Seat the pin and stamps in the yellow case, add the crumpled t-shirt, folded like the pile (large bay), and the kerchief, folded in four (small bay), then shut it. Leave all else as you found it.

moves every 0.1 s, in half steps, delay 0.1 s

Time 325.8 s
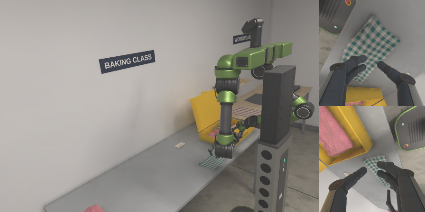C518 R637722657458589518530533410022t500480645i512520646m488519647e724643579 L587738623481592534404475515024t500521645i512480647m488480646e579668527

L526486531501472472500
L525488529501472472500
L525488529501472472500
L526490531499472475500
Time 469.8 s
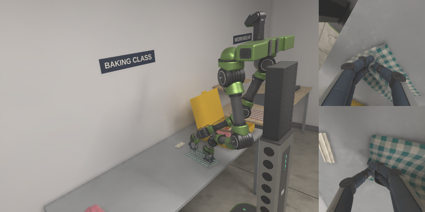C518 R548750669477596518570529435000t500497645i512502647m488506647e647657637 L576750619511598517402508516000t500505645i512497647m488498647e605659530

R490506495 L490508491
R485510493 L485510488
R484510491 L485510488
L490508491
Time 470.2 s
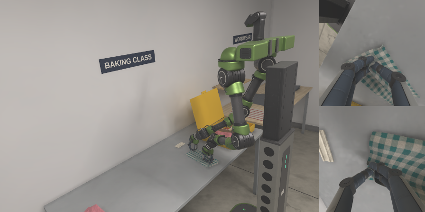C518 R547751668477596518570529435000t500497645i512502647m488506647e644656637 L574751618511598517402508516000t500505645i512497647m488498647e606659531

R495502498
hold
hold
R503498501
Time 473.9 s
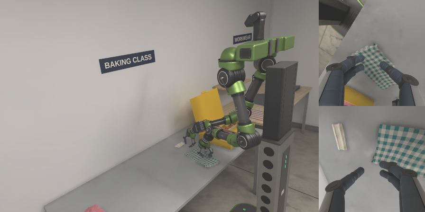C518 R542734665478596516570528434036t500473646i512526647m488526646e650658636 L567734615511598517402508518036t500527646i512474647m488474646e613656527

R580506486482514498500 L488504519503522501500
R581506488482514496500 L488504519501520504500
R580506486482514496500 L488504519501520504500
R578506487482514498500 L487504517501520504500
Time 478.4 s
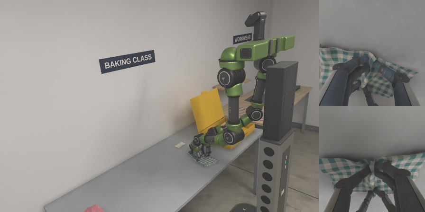C518 R573755651487599492551500414006t500490646i512514647m488512647e666662634 L552755639510599510431500572006t500510646i512486646m488489647e601663555

Rt500507499i500495500m500493499 Lt500495500i500505500m500506500
Rt500502499i500494500m500492499 Lt500494500m500506500
Ri500494499m500495498 Lt500493499i500505500m500507499
Ri500493499 Lt500498499i500506500m500503499
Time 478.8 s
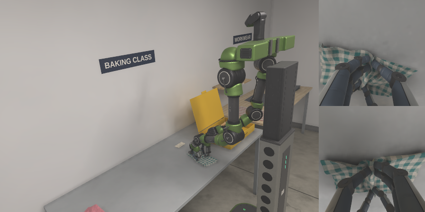C518 R573755651487599492551500414003t500492647i512511648m488511649e666662634 L552754639510599510431500572000t500507647i512488647m488491648e601663555

Ri500493499 Li500504499m500503498
Ri500496499 Lt500488494i500508496m500511495
Rt500511495i500493497m500489496 Lt500479489i500513493m500518492
Rt500520490i500486493m500483492 Lt500473485i500518491m500523489
Rt500526485i500481490m500478489 Lt500474485
Rt500522487
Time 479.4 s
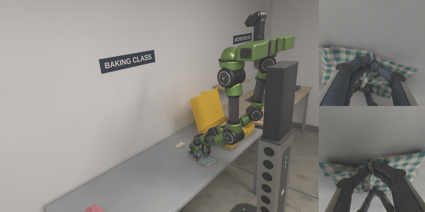C518 R573755651487599492551500414000t500494645i512507647m488508647e666662634 L552754639510599510431500572000t500506646i512490647m488492648e601663555

Ri500483491
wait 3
R506498500 L501498497500498500500
R506492500 L501494497
R506488500 L501490497502496499500
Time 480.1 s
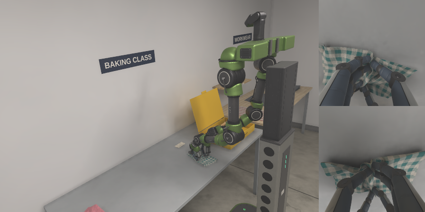C518 R573755651487599492551500414000t500495645i512507646m488508647e667662634 L552754639511599510431500572000t500505646i512490646m488492648e601663555

R504486501500500500500 L504486499
R504484499 L504484499502496499500
R504482499498500501500 L502482499500496500500
R504474499 L501474497500496500500
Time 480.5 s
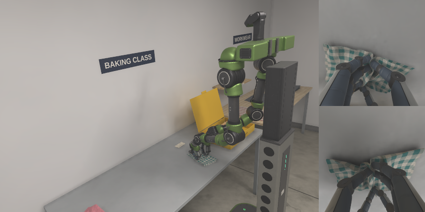C518 R573752651486599492551500414000t500495645i512507646m488507647e668662633 L553752639511599512429500570000t500505646i512490646m488493648e602663553

R502466499 L502464499500496500500
R502460499501500502500 L502460499502496499500
R504456499 L502458499502496499500
R504456499 L501456497500496500500
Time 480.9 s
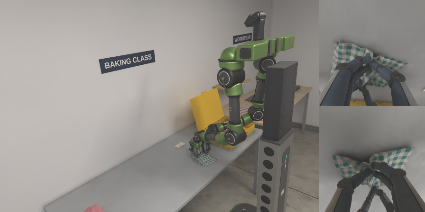C518 R573746651486599492551500414000t500495645i512507646m488507647e671663633 L553746639511599513427499569000t500505646i512491646m488493648e603663551

R504458501498500501500 L499458498500496500500
R503472501 L501470497
hold
R502496499
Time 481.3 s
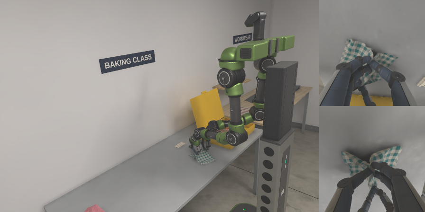C518 R573740651485599491551500414000t500495645i512507646m488507647e673663633 L553740639511599513426499568000t500505646i512491646m488493648e604663550

R502498499
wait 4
L500500500
hold
R503490501501498502500 L502490499
R505470502503498503500 L504470499503498501500
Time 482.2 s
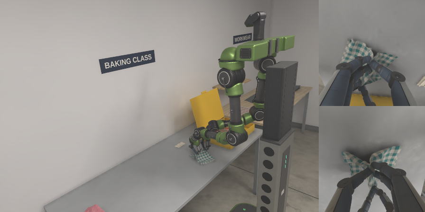C518 R573740651486599491551500414000t500495645i512507646m488507647e673663633 L553740640511599513426499568000t500505646i512491646m488493648e604663550

R508452504503498503500 L508452499503496503500
R510442505505498502500 L510442498503494503500
R510438505503498503500 L511438500503494503500
R508436505504496505500 L510438498505494502500
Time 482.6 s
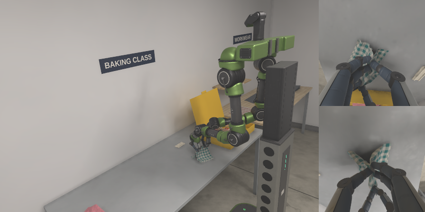C518 R574731652484598493552503415000t500495645i512507646m488507647e677663633 L554731640509598515424497565000t500505646i512491646m488493648e606662546

R517440505504496505500 L517440500506496504500
R532446506506498504500 L532444499506496504500
R544450505506498504500 L547448500504498505500
R553452506506498504500 L555452499504496505500
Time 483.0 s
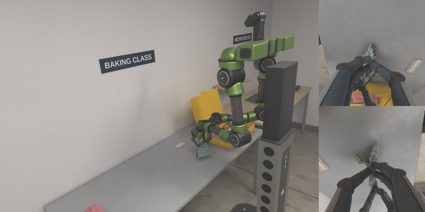C518 R577722653481598495553506416000t500495645i512507646m488507647e681663632 L557722640507598518423493564000t500505646i512491646m488493648e607661543

R555452506506498504500 L557454499505496507500
R555454506506500504500 L557454499506496506500
R555454506508500505500 L557454499506498506500
R555454506508500505500 L558452500506498504500
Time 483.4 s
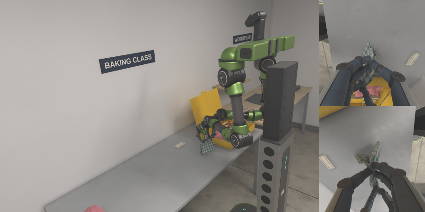C518 R587713654478598499554511416000t500495645i512507646m488507647e694662631 L568713640502598522422488562000t500505646i512490646m488493648e606660535

R560458506506498504500 L562458501506498504500
R569468509503500503500 L573468501
R580480509503500503500 L584480502503500503500
R586486509503500503500 L588484502
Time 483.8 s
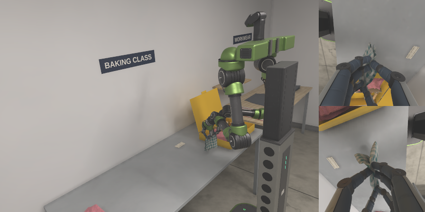C518 R598707655476597502554515417000t500495645i512507646m488507647e706660629 L580706641500597525422484561000t500504646i512490646m488493648e600659531

R588486509503500503500 L591486503503500503500
R588486509503502503500 L589486504
R586486509503502503500 L589488504503500501500
R586486509 L589488504503502501500
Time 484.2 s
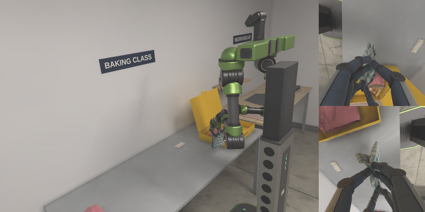C518 R611705657474596503553517417000t500495645i512507646m488507647e718655626 L594704642498596526422482560000t500504646i512490646m488493648e594659531

R574488510503500501500 L575488503
R546492505503500501500 L549492499
L520498497500500500500
R504500501
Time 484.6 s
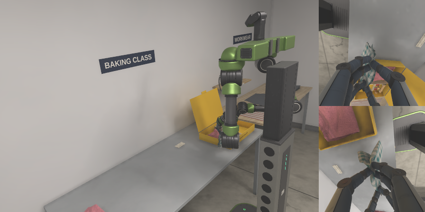C518 R623703658473596504553519417000t500495644i512507646m488508647e730649620 L605702643498596528423481561000t500504646i512490646m488493648e590660536

L499502498
hold
hold
hold
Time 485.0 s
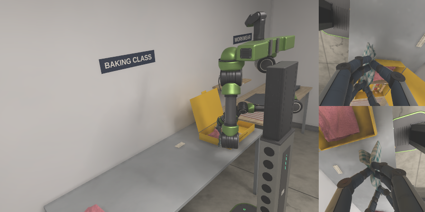C518 R623703658473596505553519417000t500495644i512507646m488508647e730648620 L605702643498596528423481561000t500504646i512490646m488493648e589660536

hold
hold
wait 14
R500490500 L499490496
R501480497 L501480496
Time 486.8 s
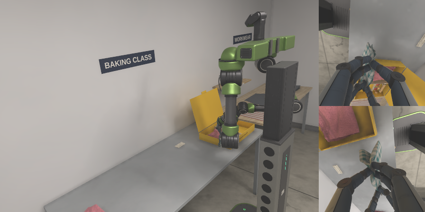C518 R623703658473596505553519417000t500495644i512507646m488508647e730648620 L606702643498596528423481561000t500504646i512490646m488493648e589660537

R501472497 L501472496
R503472497 L501472496
R502480499 L501480496
hold
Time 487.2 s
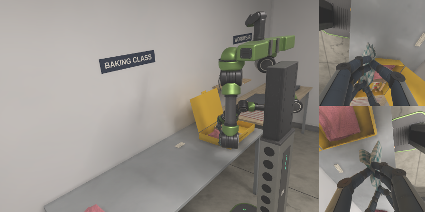C518 R623698658473596505553519417000t500495644i512507646m488508647e731648620 L606698642498596528423481561000t500504646i512490646m488493648e589660537

L499498498
hold
hold
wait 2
B500496500
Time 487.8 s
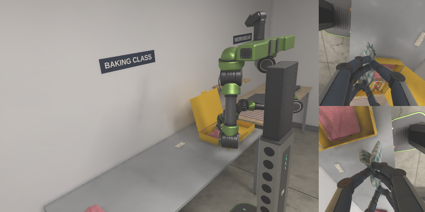C518 R623697658473596505553519417000t500495644i512507646m488508647e731648620 L606697642498596528423481561000t500504646i512490646m488493648e589660537

B499489500
B499481500
B498473500
B498465501
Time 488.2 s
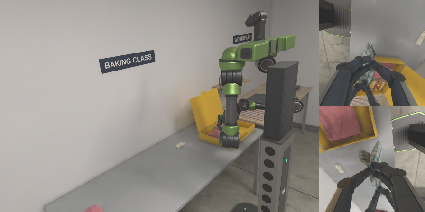C518 R626697660473596505553519417000t500495644i512507646m488508647e734648623 L608697644498596528423481561000t500504646i512490646m488493648e593660540

B497458501
B497453500
B496448500
B496443501
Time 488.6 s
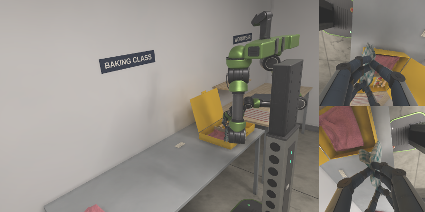C518 R642697673473596505553519417000t500495644i512507646m488508647e753648637 L625697657498596528423481561000t500504646i512490646m488493648e611660554

B496439501
B496437500
B496436500
B496434501
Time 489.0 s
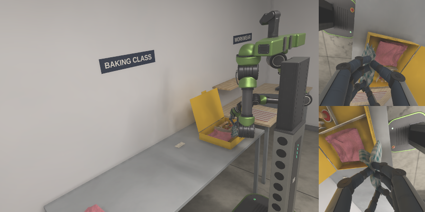C518 R663697689473596505553519417000t500495644i512507646m488508647e774648654 L646697673498596528423481560000t500504646i512490646m488493648e633660570

B496434501
B496436501
B496438501
B496441501
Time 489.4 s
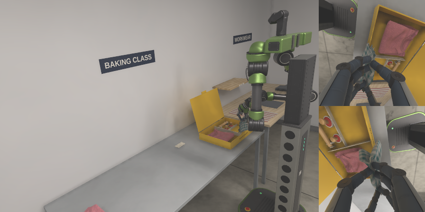C518 R683697705473596504553519418000t500495644i512507646m488508647e791648667 L666697689498596528423481560000t500504646i512490646m488493648e649660583

B496445500
B496450500
B497455500
B498462501
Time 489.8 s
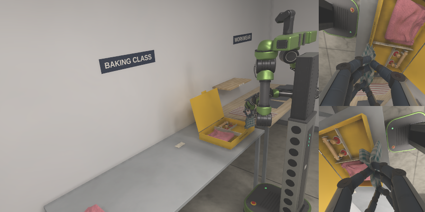C518 R704697721473596504554519418000t500495644i512507646m488508647e813648685 L687697705497596528422481560000t500505646i512490646m488493648e672660601

B498469501
B498476500
B499484500
B500492500
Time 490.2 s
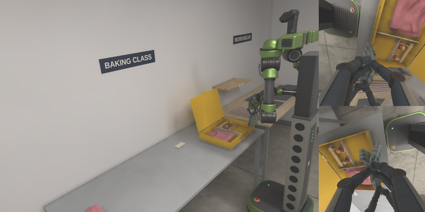C518 R714697729473596504554519418000t500495644i512507646m488508647e822648693 L697697713497596528422481560000t500505646i512491646m488493648e681660608

hold
hold
hold
hold
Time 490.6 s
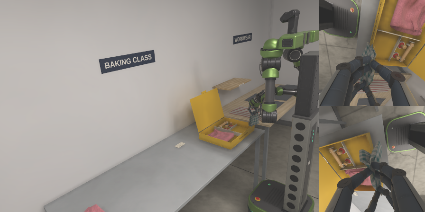C518 R714697729473596504554519418000t500495644i512507646m488508647e822648693 L697697714498596528422481560000t500505646i512491646m488493648e681660608

hold
R504502499 L504502499
R505514492 L505514492
R509526484 L508528482
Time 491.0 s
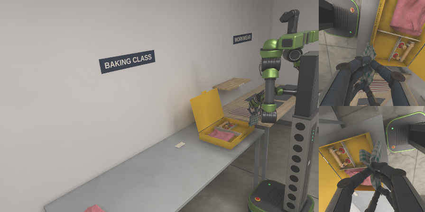C518 R714697729473596504554519418000t500495644i512507646m488508647e822648693 L697697714498596528422481560000t500505646i512490646m488493648e681660608

R513536476503500501500 L513538476501498502500
R514540474 L514540474
R514542474 L515542471
R513542476 L514544474501500502500
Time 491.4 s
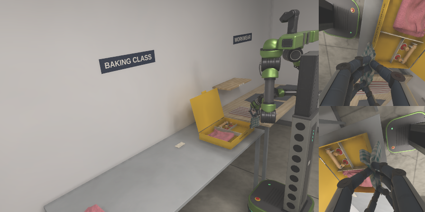C518 R716703726472596506554520418000t500495644i512507646m488507647e827646699 L699703710497596528422480559000t500505646i512490646m488493648e678659606

R511546483 L510548481
R505550492 L505552490
R501552496 L501552496
R497550499 L497550499
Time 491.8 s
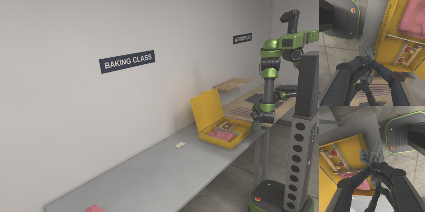C518 R718711723472596506553520418000t500495644i512507646m488507647e827645703 L701711708496596529422479559000t500505646i512490646m488493648e676659605

R491538510 L488538509
R480522522 L480524520497500499500
R473510531497500499500 L472510529497500497500
R470506534 L469506532
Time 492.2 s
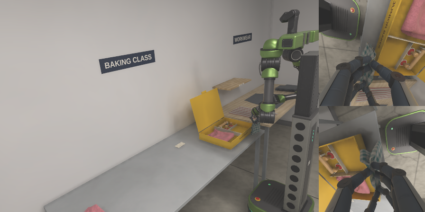C518 R717717725472596506554520418000t500495644i512507646m488507647e825647700 L700717709496596528422479559000t500505646i512490646m488493648e678659606

R468504535 L469504532
R468504535499498498500 L469506532499500498500
R471504536 L469506532
R472504536497500499500 L469506532497500497500
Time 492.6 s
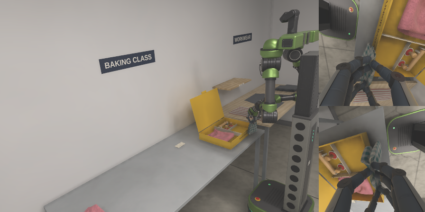C518 R711718730473596504554518418000t500495644i512507646m488507647e817651693 L695718715498596527422482560000t500505646i512490646m488493648e682660608

R472508534497500499500 L471508532
R473512531497500497500 L472512529497502497500
R475514530497498497500 L472516529
R475516530497500497500 L472518527497500497500
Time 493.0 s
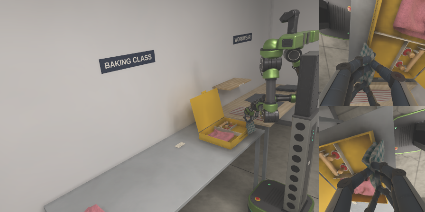C518 R706720737475597502555516418000t500495644i512507646m488507647e807655690 L689720721500597525422484560000t500505646i512490646m488493648e687662613

R474516528497500497500 L472516529497500497500
R474516528497500497500 L473516527
R475516530 L474516528499502496500
R475518530497498499500 L474518528499502496500
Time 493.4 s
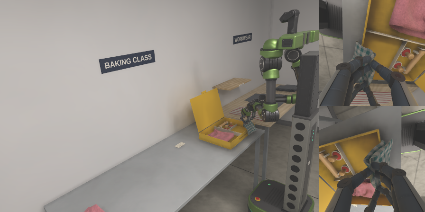C518 R701723742477597500555513418000t500495644i512507646m488507647e799658691 L684723726502597523422487561000t500505646i512491646m488493648e689662618

R475522530497498497500 L472522529497500497500
R473528531 L472528529497500497500
R473530531497500497500 L472532529
R473534531 L472534529499500496500
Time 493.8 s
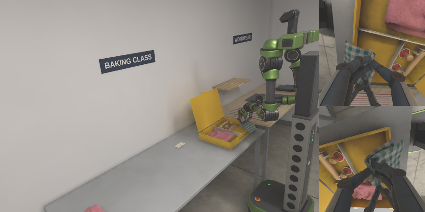C518 R696728747478598498556511418000t500495644i512507646m488507647e791661693 L679728732504598521422490562000t500505646i512491646m488493648e690663624

R473534531496500499500 L472534529
R473534531497500499500 L472534529497500497500
R477530525497500499500 L477532525
R482530521 L482530519
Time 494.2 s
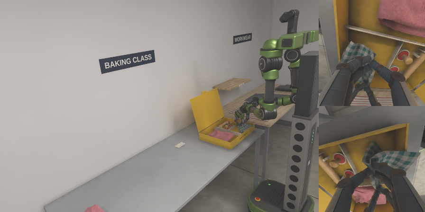C518 R691734753479598495556508418000t500495644i512507646m488507647e783662697 L674734737506598520422492562000t500505646i512491646m488493648e690663632

R486528516 L484530514
R488528515 L486530514
R488528513 L488530513
R488528513 L488528513
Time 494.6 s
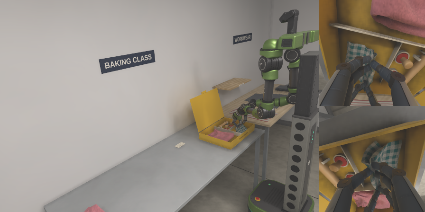C518 R689739756480598495557507418000t500495644i512507646m488507647e779663700 L672739741507598520422493562000t500505646i512491646m488493648e689663636

R491518510 L490518508
hold
L499502498
hold
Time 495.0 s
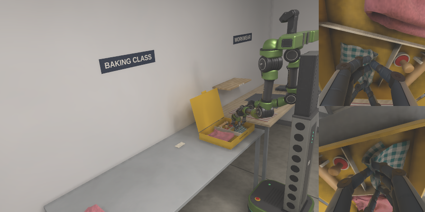C518 R687742758480598495557507418000t500495644i512507646m488507647e777663701 L670742742507598520422493562000t500505646i512491646m488493648e689663638

hold
R498480505505500502500 L496480506504500505500
R490462512508502505500 L490460512507500508500
R485446518512502509500 L485446516508498510500
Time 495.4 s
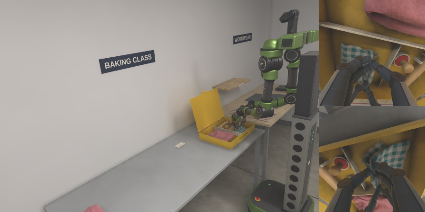C518 R686741759479598496556509418000t500495644i512507646m488507647e777663701 L669741743505598521422491562000t500505646i512491646m488493648e689663638

R485442518512502509500 L485444516509496512500
R488444513512502509500 L488444513509496512500
R491444510512504509500 L490446508509496512500
R494446506514504510500 L493446505510498511500
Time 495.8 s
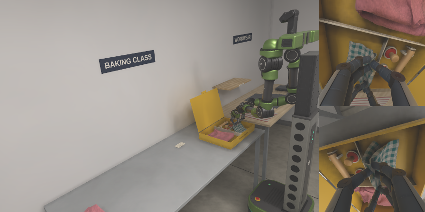C518 R684731762474596503555517418000t500495644i512507646m488507647e779663700 L667731746498597526422483560000t500505646i512490646m488493648e689663637

R496446506514504510500 L494446506511498513500
R497446503514504510500 L494446506511496513500
R495448504512504509500 L495450504509496514500
R499464503508502505500 L496466501
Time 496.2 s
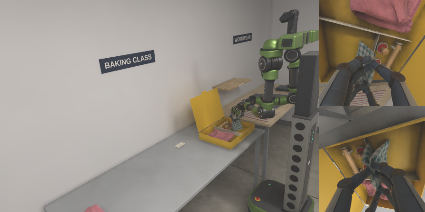C518 R682722763469594511551527419000t500495644i512507646m488507647e782663698 L665722748491594532422473557000t500505646i512490646m488493648e690663634

hold
L499494498503500501500
hold
hold
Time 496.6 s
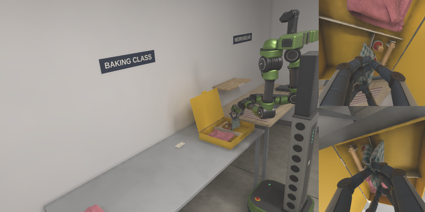C518 R682719764467593514551530419000t500495644i512507646m488508647e783662698 L665719748488593534423470556000t500505646i512490646m488493648e690663634

hold
hold
hold
hold
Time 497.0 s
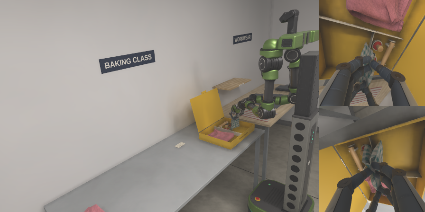C518 R682719764467593514551530419000t500495644i512507646m488508647e783662698 L665719748488593534423470556000t500505646i512491646m488493648e690663633

hold
hold
hold
hold
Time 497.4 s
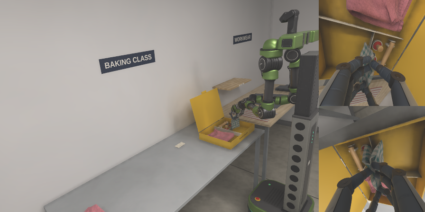C518 R682719764467593514551530419000t500495644i512507646m488508647e783662698 L665719748488593534423470556000t500505646i512491646m488493648e690663633

hold
hold
hold
hold
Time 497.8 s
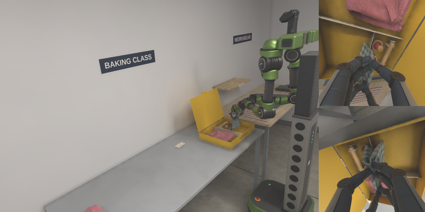C518 R682719764467593514551530419000t500495644i512507646m488508647e783662698 L665719748488593534423470556000t500505646i512491646m488493648e690663633

R497500503 L498500501
R494500506503500501500 L495502504
R489500510 L491502505501498502500
R489500510 L489502506
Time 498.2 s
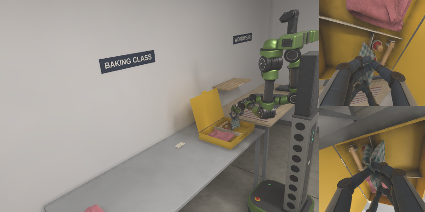C518 R681719764467593514551530419000t500495644i512507646m488508647e782663698 L664719749488593534423470556000t500505646i512490646m488493648e690663634

R489500510 L489502506
R490502508501502502500 L491502505501500502500
R493504505 L494504502
R498508501 L499508498
